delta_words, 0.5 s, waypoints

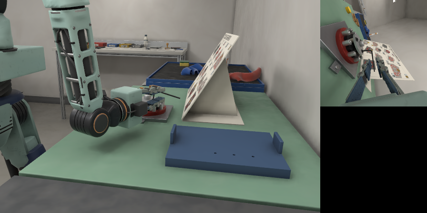R -2 203 803, 54 0 84, 0 -100 0, 20. Base. Camera 1137, 1 29 96, 100 -2 0

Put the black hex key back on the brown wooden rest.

R right 17 down 1 away 24 ccw 4
